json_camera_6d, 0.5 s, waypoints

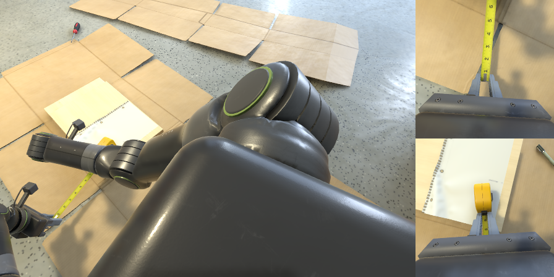R -397 61 789, 17 18 97, 91 34 -22, 12. L -492 260 707, 10 34 93, 91 34 -23, 18. Camera 799, 0 -55 -83
{"right": {"position": [-0.397, 0.061, 0.789], "rotation": [0.371, -0.922, 0.108, 0.913, 0.341, -0.223], "gripper": 0.012}, "left": {"position": [-0.492, 0.260, 0.707], "rotation": [0.397, -0.876, 0.275, 0.912, 0.343, -0.225], "gripper": 0.018}}

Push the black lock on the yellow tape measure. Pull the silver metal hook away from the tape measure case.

{"right": {"position": [-0.396, 0.054, 0.785], "rotation": [0.371, -0.922, 0.106, 0.913, 0.342, -0.222], "gripper": 0.000}, "left": {"position": [-0.492, 0.260, 0.707], "rotation": [0.397, -0.876, 0.274, 0.912, 0.343, -0.225], "gripper": 0.000}}
